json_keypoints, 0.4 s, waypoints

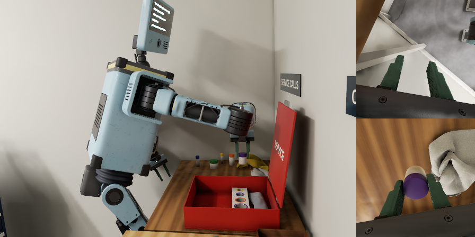R 500 -165 878, 1 1 -100, 85 -52 0, 37. L 202 182 707, 36 -21 -91, -91 13 -39, 39. Base. Camera -239 -1288 1285, 34 93 -16, 93 -36 -6
{"right": {"points": [498.9, -165.9, 997.6, 475.6, -150.2, 877.5, 524.6, -180.0, 877.8]}, "left": {"points": [158.6, 207.0, 815.8, 175.1, 185.4, 695.3, 229.0, 177.6, 718.6]}, "base": [0.0, 0.0, 0.000]}

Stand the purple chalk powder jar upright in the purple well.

{"right": {"points": [398.1, -273.5, 1031.7, 375.4, -258.9, 911.7, 421.9, -287.1, 911.8]}, "left": {"points": [158.5, 207.3, 816.0, 175.2, 185.6, 695.4, 229.1, 177.9, 718.8]}, "base": [-0.2, 0.0, 0.000]}
